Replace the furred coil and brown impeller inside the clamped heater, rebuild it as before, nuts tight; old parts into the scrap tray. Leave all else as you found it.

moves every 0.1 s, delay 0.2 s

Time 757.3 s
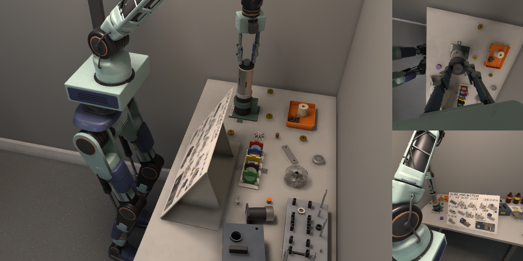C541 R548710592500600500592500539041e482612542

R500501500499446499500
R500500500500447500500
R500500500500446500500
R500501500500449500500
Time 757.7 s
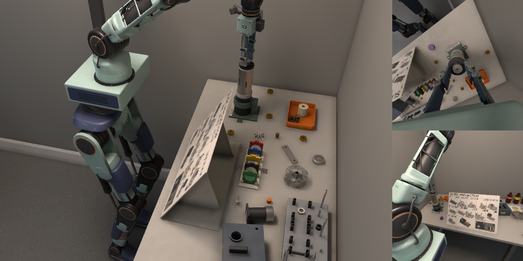C541 R548710592501600500543500590041e484617537

R500501500500469500500e505512491
R500500500500489500500
hold
hold
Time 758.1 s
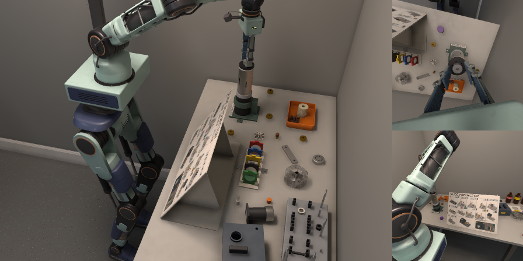C541 R548710592500600500477500597041e487623532

R500500500500500500460
hold
hold
hold
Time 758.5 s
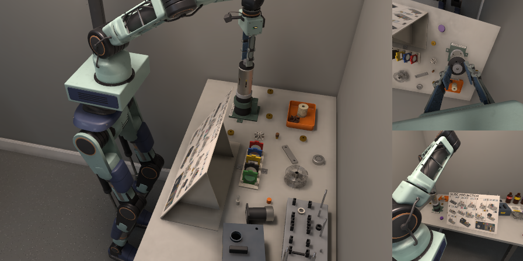C541 R548710592500600500475500597037e487623532

hold
hold
R500500501500513500500
R500500501500535500500
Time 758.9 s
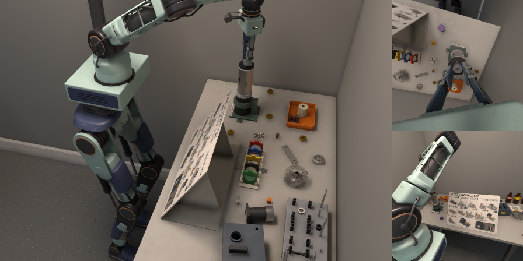C541 R548710592500600500475500597027e487623532

R500500501500550500500
R500500501500554501500e493485513
R500500500500555501500
R500500500500555501500
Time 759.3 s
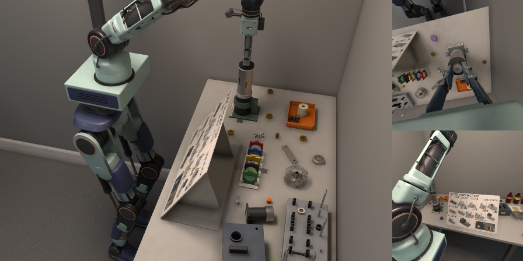C541 R548710592500600500539500592027e484617537

R500500500500554500500
R499500500500554500500
R499500500500555501500e494490515
R499500500500554501500
